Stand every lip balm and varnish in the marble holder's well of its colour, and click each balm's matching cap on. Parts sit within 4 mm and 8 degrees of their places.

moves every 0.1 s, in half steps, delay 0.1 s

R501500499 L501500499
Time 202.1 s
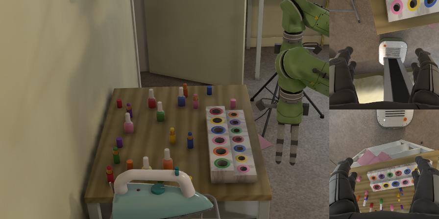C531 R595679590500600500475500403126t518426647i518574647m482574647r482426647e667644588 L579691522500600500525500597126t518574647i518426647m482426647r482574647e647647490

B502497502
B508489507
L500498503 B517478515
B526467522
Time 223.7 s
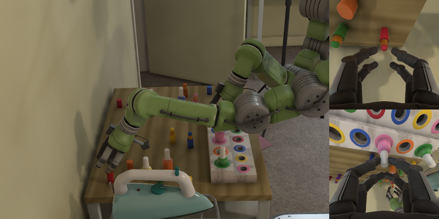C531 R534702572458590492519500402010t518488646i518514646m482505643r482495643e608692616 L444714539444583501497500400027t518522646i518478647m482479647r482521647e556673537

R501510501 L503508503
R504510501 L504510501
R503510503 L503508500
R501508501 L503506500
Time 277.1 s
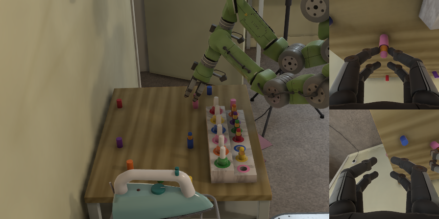C531 R543699690467594512465500406027t518478647i518522647m482521646r482478647e615684645 L518718647458590508480500402014t518514647i518484647m482487647r482513647e590682583

Lt500487494i500519491m500516492r500484492
Lt500484492i500523489m500519490r500482490
Lt500486493i500521490m500513493r500487493
L503494497t500485492i500522489m500513493r500487493
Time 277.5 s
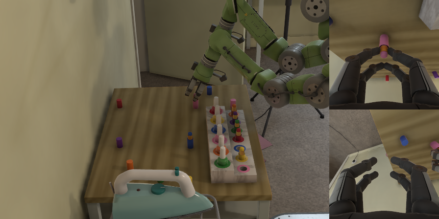C531 R543699690467594512465500406027t518478647i518522647m482521646r482478647e615684645 L518718647458590508480500402011t518512646i518486646m482495643r482506643e590682583

L503476491500498500500t500484492i500524488m500514492r500486492
R501498496 L505454480500496500500m500515492r500485492
R496500477500498500500 L510434454500492500500
R490502455500492500500 L516426427500490500500
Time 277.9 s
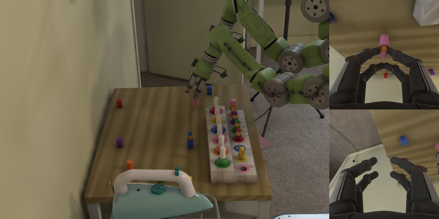C531 R542699689467594512466500406027t518478647i518522647m482521646r482478647e615684645 L519710643458590507482500402010t518512646i518486646m482495643r482506643e590681582

R481502427500486500500 L518430410500486500500
R474504407500482500500 L520436403500484500500
R471506399501482501500 L521442402499484499500
R471508399500480500500 L519442400499482499500
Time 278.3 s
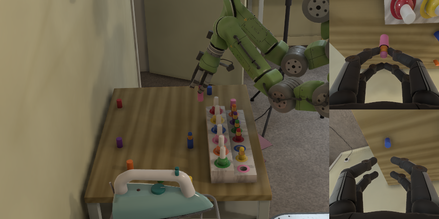C531 R537700671466594509476501403027t518478647i518522647m482521646r482478647e616686641 L523696624457590504492501400010t518512646i518486646m482495643r482506643e593682573

R471508399500480500500 L521446399499482499500
R471506399499480501500 L521452396499482499500
R470506398499480501500 L522462392497482500500
R470506398499480501500 L523472390497482500500
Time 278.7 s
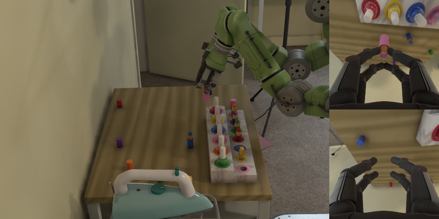C531 R530702650465594504491501400027t518478647i518522647m482521646r482478647e615688637 L527687603457590499504501400010t518512646i518486646m482495643r482506643e597679563

R471506399499480501500 L523484387499480499500
R471506399499480501500 L523492385499480499500
R471506399499480499500 L525498383499480499500
R471506399499480499500 L525500386499480499500
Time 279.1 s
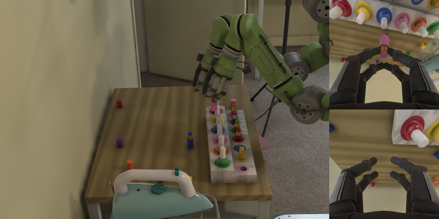C531 R524704629465594499505501400027t518478647i518522647m482521646r482478647e609688633 L532685579457590494517501401010t518512646i518486646m482495643r482506643e605679550

R470506401499480501500 L525500386499480499500
R470506401499480501500 L526500387497480500500
R473506400499480501500e469492471 L535510393497482500500i500525487e557500457
R473506400499480501500 L542524400499484499500
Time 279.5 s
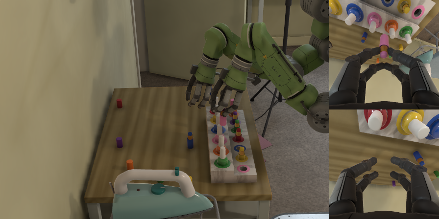C531 R517706608466594494519501402027t518478647i518522647m482521646r482478647e602688628 L537685557459590488530501405010t518512646i518486646m482495643r482506643e616680541

R473506400499480501500 L548548414499486499500
R470508403499480501500 L549570428497488500500e568550474
R472512410499480501500e465494464 L542584443499490499500e545528484
R478516421499484501500 L533584457499492499500
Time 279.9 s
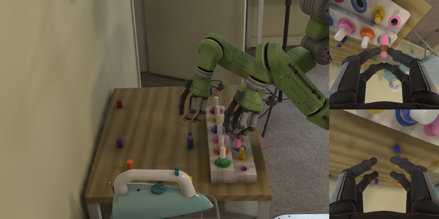C531 R511708587467594490533501405027t518478647i518522647m482521646r482478647e594686620 L546699541461591485538501407010t518512646i518486646m482495643r482506643e630689535

R484516447499488501500 L522564474499494501500
R492520471 L512546490
R497512492 L504524498
hold
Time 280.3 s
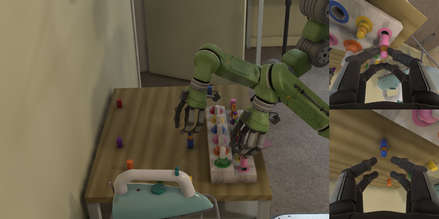C531 R509712579467594488538501407027t518478647i518522647m482521646r482478647e592686617 L549709537461590483540500408010t518512646i518486646m482495643r482506643e636696534

hold
hold
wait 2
L503498503
R502500504
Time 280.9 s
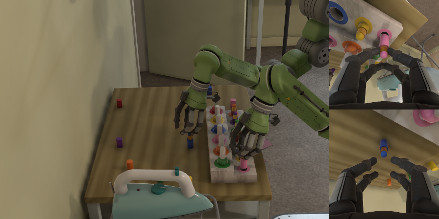C531 R509712579467594487537501407027t518478647i518522647m482521646r482478647e592686617 L549709537461590483540500408010t518512646i518486646m482495643r482506643e636695534

hold
hold
hold
R503500500499498499500 L501500501
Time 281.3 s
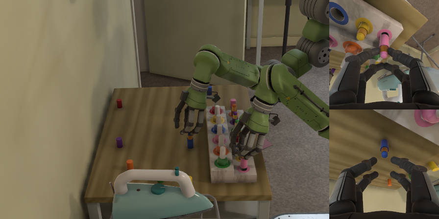C531 R508712580467594487537501407027t518478647i518522647m482521646r482478647e592686617 L549709537461590483540500408010t518512646i518486646m482495643r482506643e636695534

R506504500 L500502500499500499500
R507506501497498500500 L500504500
R507508501 L503508500
R504508501 L503510500
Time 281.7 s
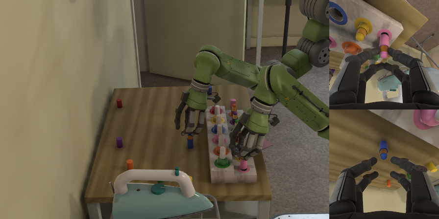C531 R509713580468594486539499408027t518478647i518522647m482521646r482478647e593687618 L549710537461591482540499408010t518512646i518486646m482495643r482506643e636696534

R503508500 L503510500
R501508501 L501510501
R501508501 L501510501
R501508501 L501512501
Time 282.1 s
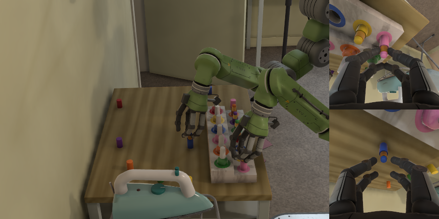C531 R509715580468594486539499408027t518478647i518522647m482521646r482478647e594688618 L549713537461591482540499408010t518512646i518486646m482495643r482506643e636697534

R501508501 L503512500
R501508501 L503510500
R503508500 L501510501
hold
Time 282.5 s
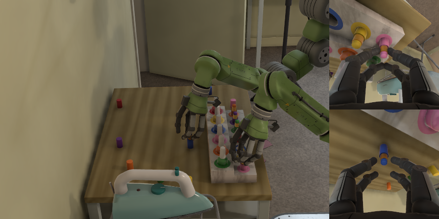C531 R509717580468594486539499408027t518478647i518522647m482521646r482478647e594689618 L549715537461591482540499408010t518512646i518486646m482495643r482506643e637698533

hold
hold
R501500501501500501500t500505500i500495500m500496501r500505500 L503500500t500491497i500515494m500509496r500491496
R499502501t500511500i500489500m500490501r500511500 L503502500t500499500i500502500m500501500r500499500
Rt500503499i500496499m500497499r500505499 Lt500501500i500499500m500499500r500501500
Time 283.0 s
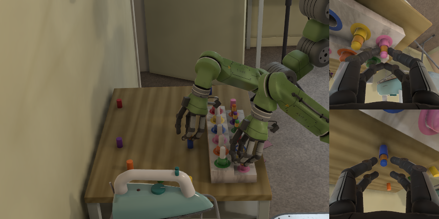C531 R509718580467594486539500408019t518483647i518518647m482518647r482482647e594689618 L549716537461590482540500408011t518513647i518486646m482494643r482506643e638698533

Rt500508497i500487495m500487495r500514495 Lt500501500i500498500m500499500r500501500
Rt501500500i500500499m500496500r500504500 Lt500502499i500498499m500498499r500502499
Rt500505499i500493498m500493499r500506498 L501498501t500502500i500498500m500498500r500502500
Rt500512496i500485494m500488495r500511495 L501486501t500507500i500494500m500491501r500508501
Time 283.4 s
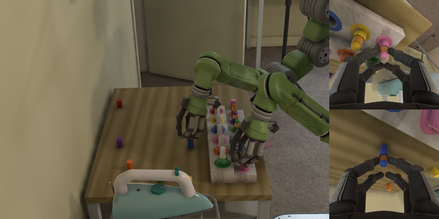C531 R509718580467594486539500408013t519485646i518515646m482510646r482491645e594689618 L549716537461591482540499408016t518516646i518483646m482492643r482508643e638698533

Rt500518491i500475488m500479488r500521488 L501472501m500489503r500510503
Rm500482490 L501452501t500504500i500497500m500489503r500510503
R504496501t500518492i500475488m500483491r500517491 L500436500r500507502
R506478500 L493426499500502500500m500496501r500504501
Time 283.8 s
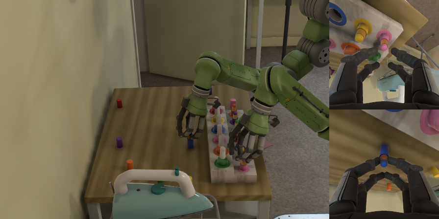C531 R509718580467594486539500408010t519487646i518513645m482506643r482495643e594689618 L549707537461591483540500408026t518521646i518479646m482481646r482519646e634694534

R510456498 L483428498500506500500
R518428495t500517492 L464444494501510499500
R528410491 L444462489501514499500r500501500
R535400486 L432480488501518499500m500499500
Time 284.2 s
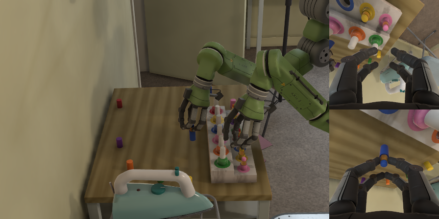C531 R513704579467593486539500408010t518487646i518513645m482506643r482495643e593684617 L541695536461591486534500406026t518521646i518479646m482479646r482521646e624687536

R543402483501498499500 L429490488500520497500
R557414480 L427502487500520497500
R574428474 L430510487501518499500
R588454467501498499500 L435524488501518499500
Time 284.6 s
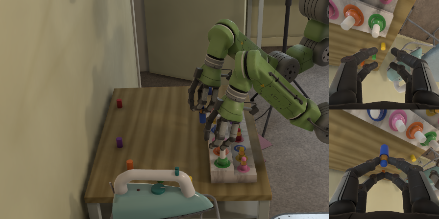C531 R524687574467593486539500408010t518487646i518513645m482506643r482495643e597675614 L526695533463592492521500402026t518521646i518479646m482479646r482521646e610685537

R598478466 L440536491501516499500
R602500464 L445548492500516500500
R598520466499498499500 L447554492500514500500
R574552474e549538515 L453558492500512500500e481514496
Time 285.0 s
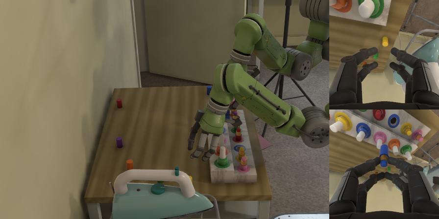C531 R543685567467593486541500409010t518487646i518513645m482506643r482495643e609676615 L514704531464593496509500400026t518521646i518479646m482478646r482521646e601688535

R548582484501498499500 L457558493500512500500
R525596494 L466554495500510500500
R510590498 L474544498500506500500
R503570500e516534518 L484534499
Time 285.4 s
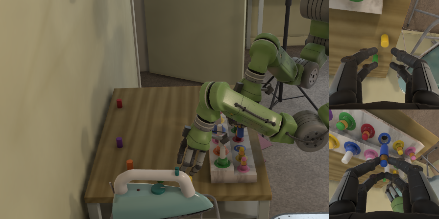C531 R550703564467594486541501409010t518487646i518513645m482506643r482495643e615688619 L506715530465594499503500400026t518521646i518479646m482478646r482521646e597690534

R501544501 L494522500500502503500
R504520501 L501510501
R504506501 Le494512500
L501498501500500500500
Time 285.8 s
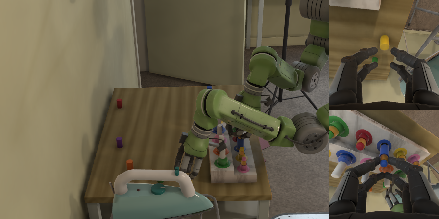C531 R550709564467594486541501409010t518487646i518513645m482506643r482495643e616690620 L505718529464593499502500400026t518521646i518479646m482479646r482521646e598692534

hold
hold
Lt500502500i500498500m500499500r500502500
R500498503499500499500 L501502501
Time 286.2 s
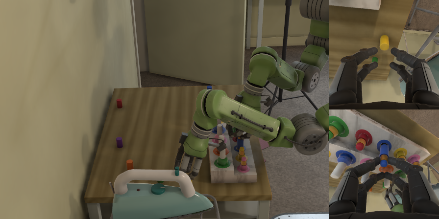C531 R549709564468594486541501409010t518487646i518513645m482506643r482495643e616690620 L505719529464593499502500400027t518521646i518479646m482478646r482521646e597692534

R500500503 L501506501
R500506503 L501508501m500499500
R500508503499500501500 L501506501
R501510501 L503506500
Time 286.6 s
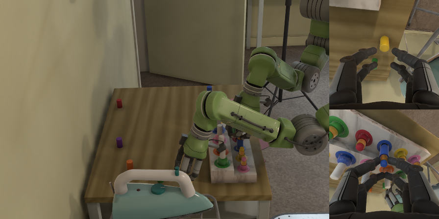C531 R549711565468594485541500409010t518487646i518513645m482506643r482495643e616691621 L505720529464593499502500400030t518523646i518477646m482477647r482523646e598693534

R501512501i501475489 L503506500
R503510500 L503506500
R501510501 L501506501
R501510501 L501506501
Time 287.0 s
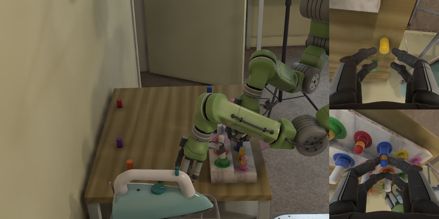C531 R549713564468594485541500409010t518487646i518513646m482506643r482495643e617692621 L505722529464593499502500400030t518523646i518477646m482477647r482523646e598693534

R501510501 L501506501
R501510501 L501504501
R501508501 L501504501
R501504501
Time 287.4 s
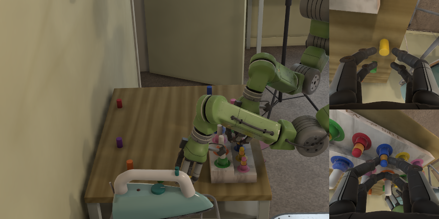C531 R549715565468594485541500409010t518487646i518513646m482506643r482495643e617694622 L505723529464593499502500400030t518523646i518477646m482477647r482523646e598694534

hold
hold
R501502501t500509496i501487495m500491496r500509496 L504500501499500499500t500495500i500505500m500505500r500495500
Rt501500500i500499500m500499500r500501500 Lt500490500i500510500r500490500
Rt500499500i500501500m500501500r500499500 Lt500496500m500505500r500494500
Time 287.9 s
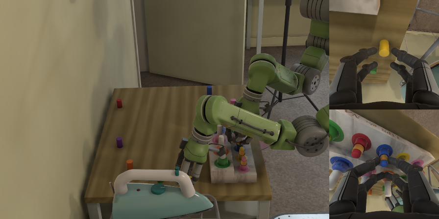C531 R549715564468593485541500409011t519486646i518514646m482506644r482495643e617694622 L505723529465594499502499400022t518519646i518481646m482480647r482519646e598694534

Rt500499500i500501500m500501500r500499500 Lt500496500i500504500m500505500r500496500
Rt500498500i500502500m500502500r500498500 Lt500501500i500499500m500505500r500497500
R501498501t500497500i500502500m500502500r500498500 Lt500497499i500504499m500503499r500497499
R501478501t500493500i500506500m500509501r500490501 Lt500493498i500512496m500508497r500491497
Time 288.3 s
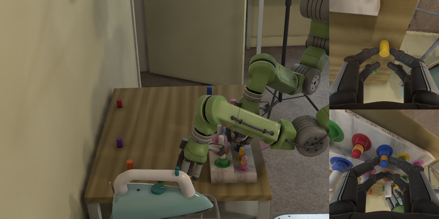C531 R549716565468594485541500409016t519484646i518516646m482509644r482492644e617694622 L505723529465594499502499400019t518518647i518482647m482485646r482514646e598694534

R499450501t500495500m500510502r500489502 Lt500488496i500519493m500513494r500486494
R490424502m500510502r500489502 Lt500487495i500519492m500514494r500485494
R476408502500502503500r500493502 Lt500486494i500520492m500511495r500489495
R451416503497504506500m500504501
